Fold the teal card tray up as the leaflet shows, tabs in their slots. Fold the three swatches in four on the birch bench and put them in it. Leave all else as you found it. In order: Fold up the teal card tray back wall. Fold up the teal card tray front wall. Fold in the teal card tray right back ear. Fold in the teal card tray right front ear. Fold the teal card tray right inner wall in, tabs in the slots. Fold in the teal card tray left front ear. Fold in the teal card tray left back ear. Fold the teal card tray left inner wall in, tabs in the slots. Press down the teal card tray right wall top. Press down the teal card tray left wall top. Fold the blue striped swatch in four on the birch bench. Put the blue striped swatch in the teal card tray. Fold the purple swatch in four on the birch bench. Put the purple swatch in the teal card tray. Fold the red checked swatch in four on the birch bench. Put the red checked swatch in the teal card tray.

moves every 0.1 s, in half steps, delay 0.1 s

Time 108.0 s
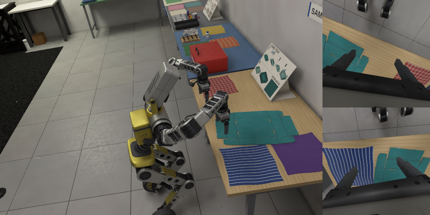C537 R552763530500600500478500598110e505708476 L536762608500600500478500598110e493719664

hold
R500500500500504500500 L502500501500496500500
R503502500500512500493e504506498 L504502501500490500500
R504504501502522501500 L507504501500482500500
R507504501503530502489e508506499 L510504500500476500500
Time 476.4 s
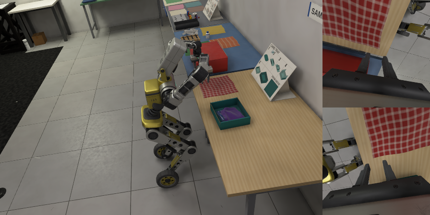C537 R547774671499599511600500508036e533709595 L540774730498600509401500487034e497733780

R498556503507502501500 L500556503512496502500
R500556500e510512503 L499558502e506510502
R500556500e511510509 L499558502
R499554502e513514510 L500554503
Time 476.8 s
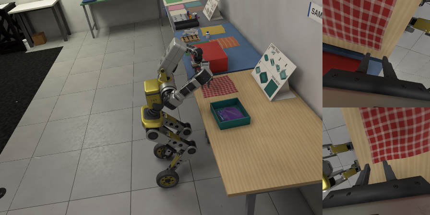C537 R547787672499599515600500507036e536713596 L540787730497599516401500484034e499735780

R500546500e511512509 L500544503
R501532498 L499532502
R500516500 L499516502
hold
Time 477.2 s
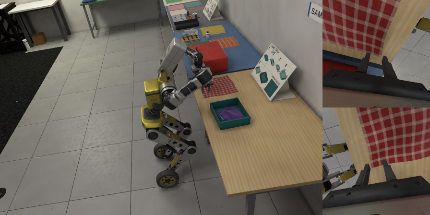C537 R547795672499599515600500507036e538715597 L540796731497599516401499484034e500738781

hold
hold
R500516500 L501516498
R499532502 L501532498
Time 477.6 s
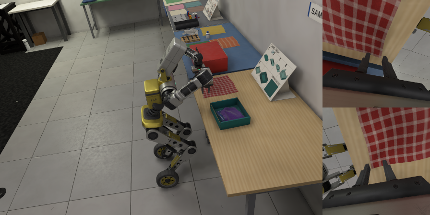C537 R547797672499599515600500507036e538715598 L540797731497599515401500484034e500738781

R499536502 L500534500
R500528500 L500528500
R500520500 L500520500
R500512500 L502512501
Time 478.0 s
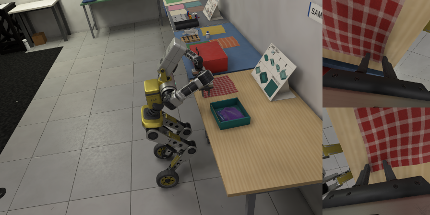C537 R547803672499599515600500507036e540717599 L540803731497599516401500484034e501741781

R500506500 L500506500
R500504500502500501497
R500504500502500501496
R500504500500500500496 L500504500500500500495
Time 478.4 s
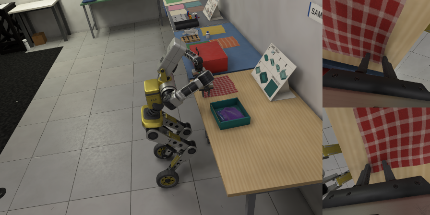C537 R547804672499599516600500507032e540718599 L540804731497599516401500484034e501741781

hold
hold
hold
R500504500499500502495 L500504500500500500495
hold
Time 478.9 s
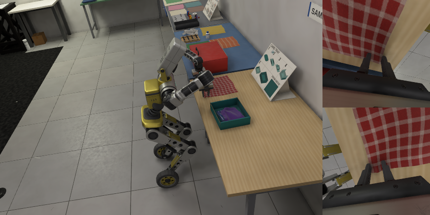C537 R547804672499599516600500507024e540718599 L540804731498599516401500484025e501741781

hold
R498504499500500500495 L500504500500500500495
hold
hold
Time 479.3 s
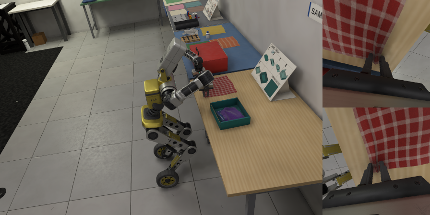C537 R547804672499599515600500507019e540718599 L540804731498599516401500485020e501741781

R500504500
R500504500500500500494 L499504502500500500493
hold
hold
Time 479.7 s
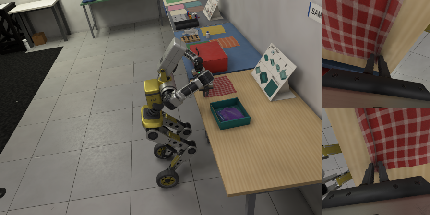C537 R547804672500599516600499507014e540717599 L540804731498599515401501485013e501741781

hold
R500504500500500503493 L502504501499500502494
R500504500500500503493 L502504501499500502494
R498504499500500500495 L499504502502500501495
L499504502
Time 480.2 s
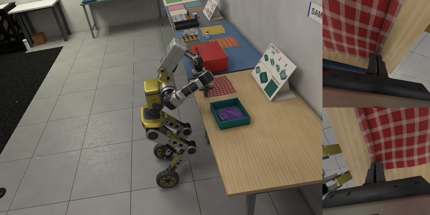C537 R547804672499599516600500507002e540718599 L541804731498599515401500485002e501741781

hold
hold
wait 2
R500490497499496502500 L500492500500504500500
R500476497499492502500 L500476497500508500500
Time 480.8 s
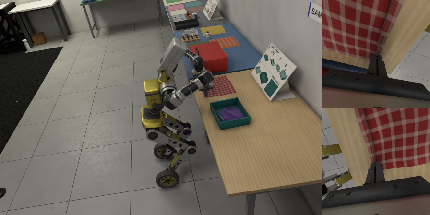C537 R547803672499599516600500508002e540718599 L540803731498599516401500486002e501741781

R501458496500494500500 L499458494500508500500
R501446493 L501446493
R500442490 L502442491497500500500
R503442487497500500500e480476487 L503442487e499472492
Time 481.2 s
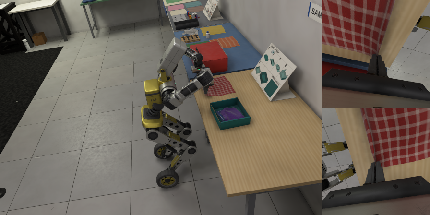C537 R547792670498599516599500511002e538715594 L541792729499599515401500489002e500737780

R504442485494500501500 L501444486497500500500e499468489
R501444486493500499500 L502444484496500499500e500476490
R500444484493500499500 L502444484494500501500e500478490
R502442484 L502444484494500501500e500478490
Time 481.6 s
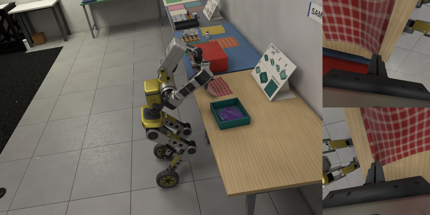C537 R548779667499599511599500511002e533710592 L541780726499599511401500489002e500731778

R502444484496498499500 L502442484493500499500
R502444484496500499500 L502444484493500499500
R501444483494500501500 L501444486494500501500
R501444483494500501500 L501444483496500499500
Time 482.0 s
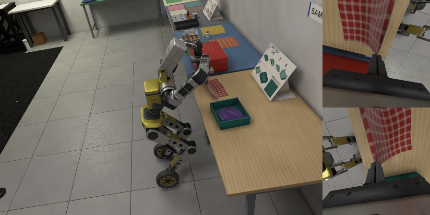C537 R548767663499600508599500511002e529707590 L541767723499600507401500489002e500727776

R502444484496500499500 L501444483494500498500
R501444486 L501444486493500499500
R501444486497500500500e483484499 L501444486493500499500
R501444486e480482502 L501444486494500501500
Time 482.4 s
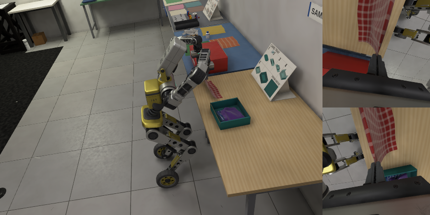C537 R548754660499600506599500511002e526704589 L542754719500600502401500489002e501723773

R500444487496500499500 L501444486494500501500
R501444486 L500444487493500499500e497472482
R501444486 L500444487e486462479
R500446487 L500444487498500499500e489462476
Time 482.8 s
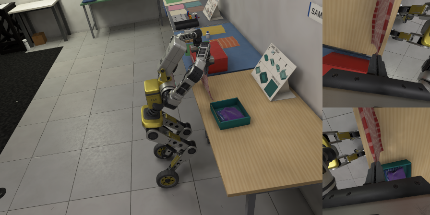C537 R549741657500600504599500511002e522701589 L542742716500600497401500489002e500716768

R499456489 L502456488e496474479
R499468492 L501470493e500484484
R501484496 L501484496
hold
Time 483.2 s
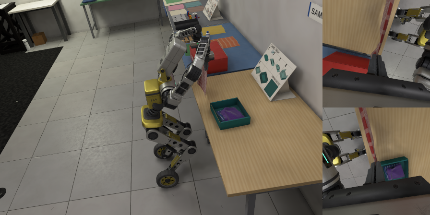C537 R548734655500600504599500511002e521700590 L542734714500600497401500489002e500712765

L500500500
hold
hold
hold
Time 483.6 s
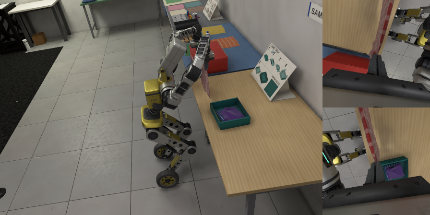C537 R548734655500600504599500511002e521700590 L542734714500600497401500489002e500712765

hold
hold
hold
hold
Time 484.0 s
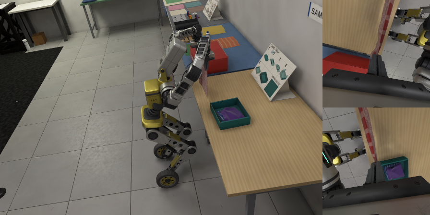C537 R548734655500600504599500511002e521700590 L542734714500600497401500489002e500712765

hold
hold
hold
hold
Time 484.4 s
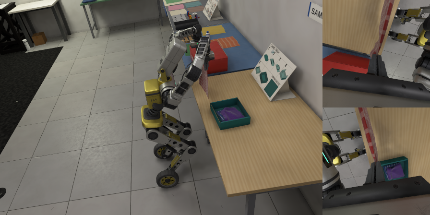C537 R548734655500600504599500511002e521700590 L542734714500600497401500489002e500712765

hold
hold
hold
hold
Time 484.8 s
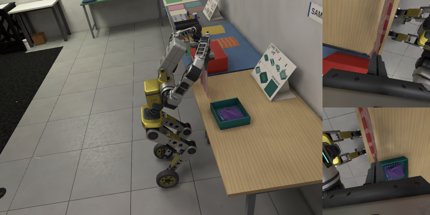C537 R548734655500600504599500511002e521700590 L542734714500600497401500489002e500712765

hold
hold
hold
hold
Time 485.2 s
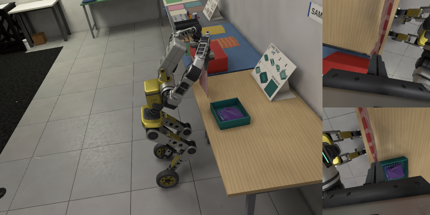C537 R548734655500600504599500511002e521700590 L542734714500600497401500489002e500712765

hold
hold
hold
hold
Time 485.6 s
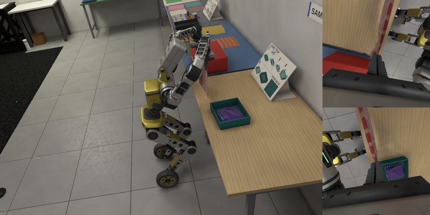C537 R548734655500600504599500511002e521700590 L542734714500600497401500489002e500712765

hold
hold
hold
hold
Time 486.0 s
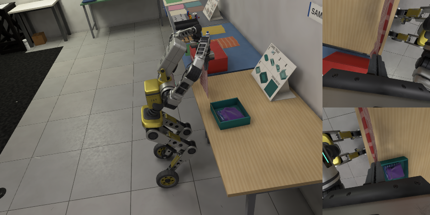C537 R548734655500600504599500511002e521700590 L542734714500600497401500489002e500712765

hold
hold
hold
hold
hold
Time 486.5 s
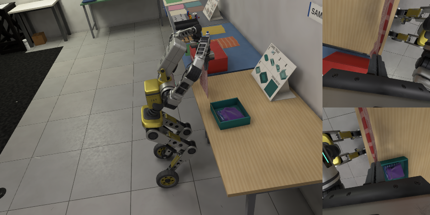C537 R548734655500600504599500511002e521700590 L542734714500600497401500489002e500712765

hold
hold
hold
hold
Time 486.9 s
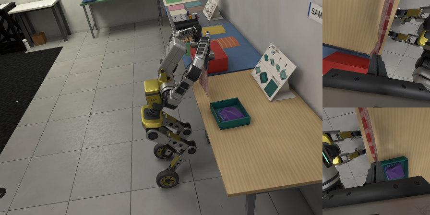C537 R548734655500600504599500511002e521700590 L542734714500600497401500489002e500712765

R500512500 L500512500
R500524500 L500524500
R506532499 L506532502
R514534501 L513534503
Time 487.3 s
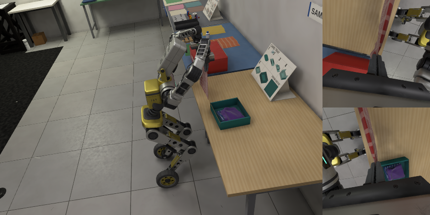C537 R549739655500600504599500511002e522701588 L542739714500600497401500489002e500714766

R529538502 L529538502
R543542504 L543542504
R552546505 L553546507
R559548506e528518517 L558548508e525514494
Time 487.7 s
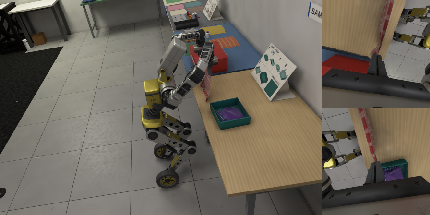C537 R557748656499600504599500511002e527705590 L551748715500600497401500489002e505717766

R562548506 L562548506498500499500e526514493
R562548506 L562550506e530516491
R563550507 L563552507
R563552507 L563552507
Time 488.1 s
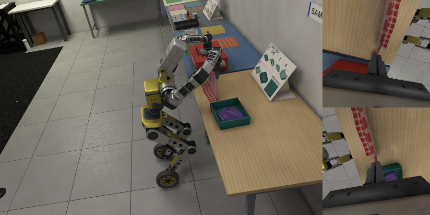C537 R571759658499600504599500511002e534710594 L565759717500600496401500489002e512721764

R562552506 L562550506
R559550506 L559550506
R553548504 L553548507
R545542505 L545542505
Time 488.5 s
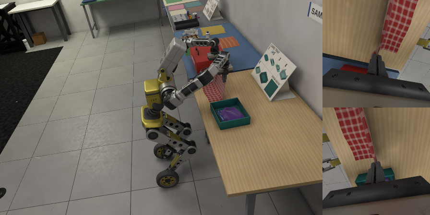C537 R584770659499600504599500511002e541718600 L578770718500600496401500489002e519726761

R530530504498500499500 L529528502
R517518501 L516518502
R507508501 L507508501
hold
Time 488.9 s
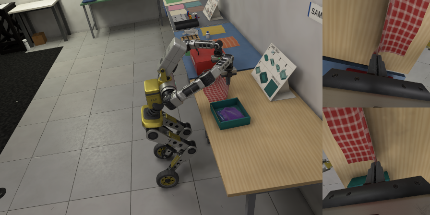C537 R589775660500600503599500511002e543721602 L582775719500600496401500489002e522728759

L500500500
hold
hold
R482504496 L484504498
R467510494 L467510497
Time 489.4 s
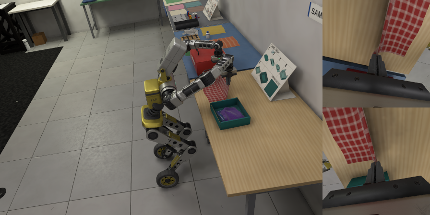C537 R587775659500600503599500511002e543721601 L581775718500600496401500489002e521728760

R455522495501500498500 L455522495501500498500e474498526
R453538495500500497500e488490467 L451538494500500497500
R447548493500500497500e488490470 L447548493500500497500
R443550495501500496500 L443550495501500496500
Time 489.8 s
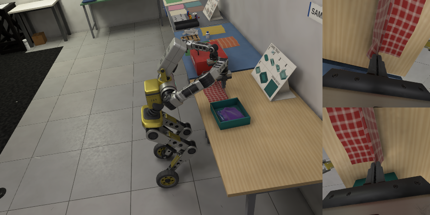C537 R577783658502600503599498511002e540719594 L570783717503600497401502489002e515729767

R442550492501500496500 L443550495501500496500
R444548494 L443548495500500497500
R445544495501500498500 L445546495
R448540495 L450540496500500500500
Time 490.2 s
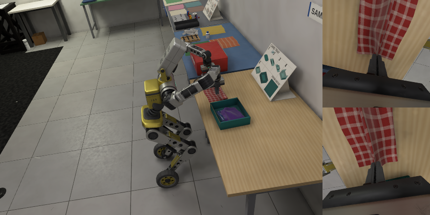C537 R564793657505600504599495511002e539718589 L558793716505600497401505489002e510733773

R453532495 L453530495
R460522496e494492501 L460522496
R473516496499500502500 L471518498499500502500
R484516498499500504500 L486516499499500504500
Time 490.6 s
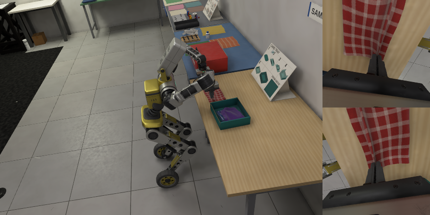C537 R556799656505600504599495511002e538717588 L549799715505600497401505489002e507736776

R497518500498500506500 L497516500501500506500
R507516501499500504500 L504516501501500506500
R510512500499500504500 L509512502499500504500
R509510502499500504500 L510510500e508498493
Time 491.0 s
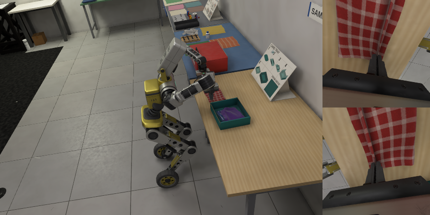C537 R556802656501600503599499510002e540719589 L550802715502600497401501489002e508737776

R504506501 L506508499500502503500
hold
hold
hold
R500504500 L499504502
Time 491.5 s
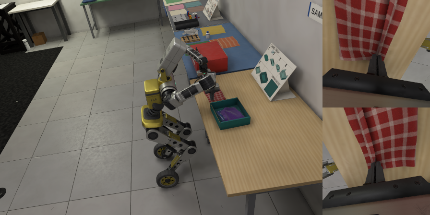C537 R557803656500600503599500511002e540720590 L550803715500600497401500490002e509736775

R498506499 L499506502
R497506500 L497508500
R497504500500500500510 L497508500500498500510
R493504499 L493506499
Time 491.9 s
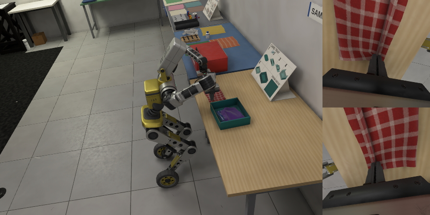C537 R556803656500600503599500510012e541720590 L550803715501600497401500489012e509737775

R488504498500500500507 L488504498499500502507
R488502498 L486506499
R491502498499500502507 L488506498500500500507
R491502498 L490504500
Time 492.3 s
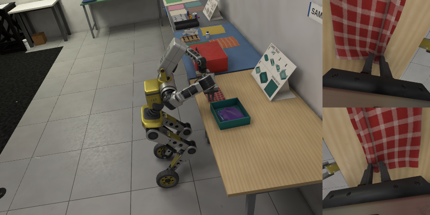C537 R554804656500600503599500510026e540720589 L548803714501600497401501489026e508737776

R490502500502498501504 L490504500500500503504
R493502499 L490504500
R496500499500500500500 L493504499
R497492500 L494494501
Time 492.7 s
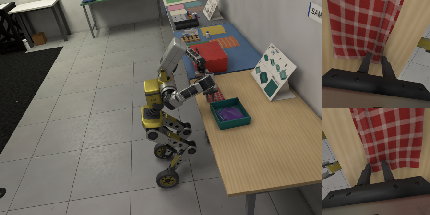C537 R553804655500600504599500511030e540720589 L547803714501600497401501489030e508737776

R497480500 L497482500
R504466501 L503468500
R507462501 L507462501
R506474499 L506474499
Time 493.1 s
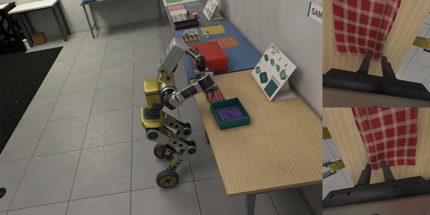C537 R553797656500600504599500511030e538718587 L547797715500600497401500489030e507735776

hold
hold
L502500501
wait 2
R500494503499508502500 L496486505500500500510
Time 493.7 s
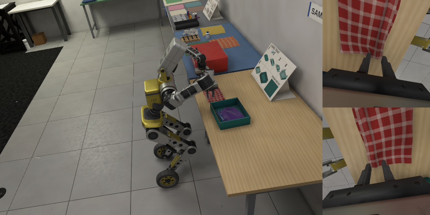C537 R554796656500600504599500511030e538718587 L547796715500600497401500489030e507735776

R502488504497516500500 L494470511500500500526
R502482507498524499500 L489452517e475486508
R501480508497530500500e486478517 L485442522500500500513e468482511
R501480508496534499500 L481438523
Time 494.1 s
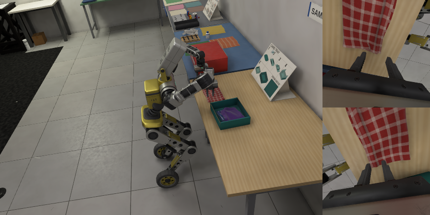C537 R554793657500600502600500494030e536714590 L545786718500600497401500489069e501732778

R504484511496534499504 L482440526500498500507
R503490512499534502500 L479440527502494501500
R504494514499534502504 L476442530502492501507
R505496517500534500500 L474444530502490501500
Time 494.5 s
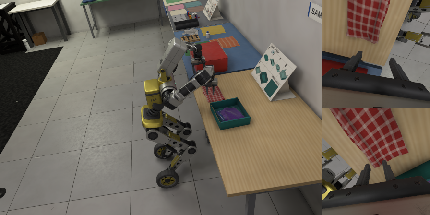C537 R555790660500600500595500468036e535711594 L540773724500600497401500485083e495731780

R505496519500534500500 L472446532502490501508
R503496518500534500500 L469446532503492500500
R505496519500534500505 L468446533503492500507e468494508
R505496522500532500500 L467448535502490501500
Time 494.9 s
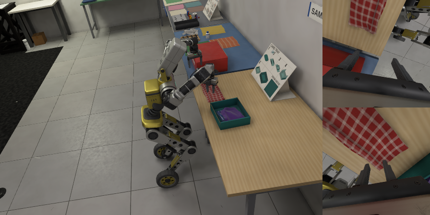C537 R556789664500600500583500444041e534710599 L533761731501600498402501478098e488731782

R507498523500532500500 L465452534502490501508
R505498522500532500500 L465456534502492501500e471498505
R507498521501530498504 L467458532502494501504e457482499
R507498523501530498500 L469464529502494501500e450472496
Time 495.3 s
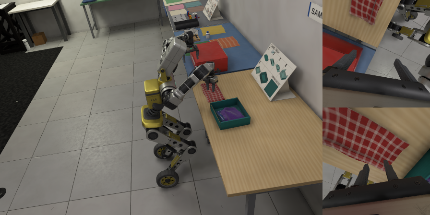C537 R557789669500600500567500426045e534709605 L526751738500600499404500472110e480730784

R506498525500532500500 L475472521502494501500e454472494
R508498529500532500500 L484484513502496501500e469480494
R508498529500534500504
R509498530500534500500
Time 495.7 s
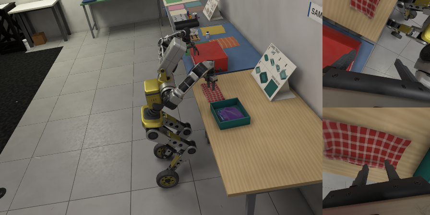C537 R559788675500600500546500411049e533708612 L522747742500600499405500469110e473726782

R509498533500534500503
R508500535500534500500
R508500535500534500500e490502541
R508500532500528500500
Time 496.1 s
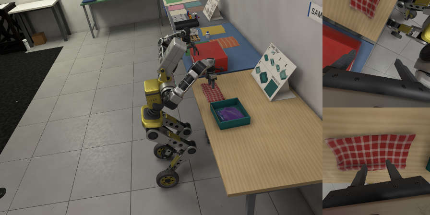C537 R560788682500600500522500402052e532709621 L522747742500600500405500469110e473726782

R506500525501522498500
R504500514500514500500
hold
R502500501
